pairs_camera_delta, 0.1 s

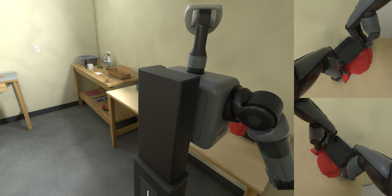R 624 149 946, -8 88 48, 56 -35 75, 0, tips 16 34 123, 24 48 124, 6 46 124, -13 47 121. L 554 126 1027, 6 94 33, -91 19 -37, 0, tips 17 -38 125, 24 -53 126, 6 -53 126, -13 -48 121. Base. Camera 1448, 2 -92 -40

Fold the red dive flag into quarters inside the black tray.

R: position x=+7 y=+2 z=+6 thumb thumb_x=+5 thumb_y=+32 thumb_z=-15 index index_x=-1 index_y=-20 index_z=-10 middle middle_x=+0 middle_y=-8 middle_z=-5 ring ring_x=+0 ring_y=+0 ring_z=+0 | L: position x=+7 y=+2 z=+6 thumb thumb_x=+6 thumb_y=-39 thumb_z=-21 index index_x=-2 index_y=+25 index_z=-12 middle middle_x=+0 middle_y=+14 middle_z=-7 ring ring_x=-1 ring_y=+0 ring_z=+0 | base forward=+0 left=+0 turn_left=+0.0
